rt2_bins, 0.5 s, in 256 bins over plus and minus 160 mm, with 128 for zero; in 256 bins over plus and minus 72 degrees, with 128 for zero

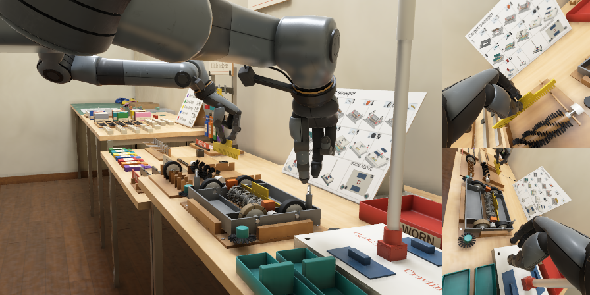R 463 -220 974, 0 -1 -100, 66 76 0, 26, tips 16 26 123, 25 68 125, 6 68 124, -13 40 66. L 541 341 948, -3 -1 -100, -100 5 3, 0, tips 17 -38 123, 24 -53 124, 6 -53 124, -14 -43 56. Base. Camera 82 -846 1130, 34 92 -16, 94 -35 0

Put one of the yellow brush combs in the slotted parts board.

0 128 128 128 128 128 128 184 128 128 128 128 128 128 128 128 128 128 128 128 132 140 100 128 129 128 255 128 128 128 128 128 128 128 128 128 128 128 128 128 128 128
